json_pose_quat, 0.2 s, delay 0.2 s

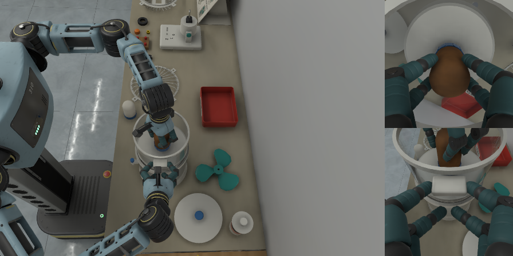R 489 -151 283, 0 82 -57, 100 0 0, 38, tips 19 -27 131, 19 28 131, -19 11 127, -19 -11 127. L 488 -33 282, 0 0 -100, -60 80 0, 29, tips 19 24 130, 19 -22 130, -19 -27 131, -19 29 131. Base. Camera 526 -455 1100, 7 49 -87, 100 -3 7
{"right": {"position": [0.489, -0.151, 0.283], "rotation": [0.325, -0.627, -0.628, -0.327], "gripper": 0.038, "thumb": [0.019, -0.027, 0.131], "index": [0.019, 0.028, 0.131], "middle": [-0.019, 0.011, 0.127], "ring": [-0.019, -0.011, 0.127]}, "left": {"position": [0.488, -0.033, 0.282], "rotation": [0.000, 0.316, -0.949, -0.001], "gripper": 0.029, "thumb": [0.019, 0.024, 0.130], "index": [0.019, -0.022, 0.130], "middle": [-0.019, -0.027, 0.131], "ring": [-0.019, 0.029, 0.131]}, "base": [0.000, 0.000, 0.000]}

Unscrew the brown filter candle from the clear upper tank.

{"right": {"position": [0.489, -0.151, 0.282], "gripper": 0.024, "thumb": [0.019, -0.019, 0.130], "index": [0.018, 0.016, 0.129], "middle": [-0.019, 0.017, 0.129], "ring": [-0.019, -0.017, 0.130]}, "left": {"position": [0.489, -0.033, 0.282], "rotation": [0.000, 0.317, -0.948, -0.001], "gripper": 0.009, "thumb": [0.018, -0.005, 0.116], "index": [0.019, 0.020, 0.103], "middle": [-0.019, 0.021, 0.102], "ring": [-0.019, -0.020, 0.103]}}
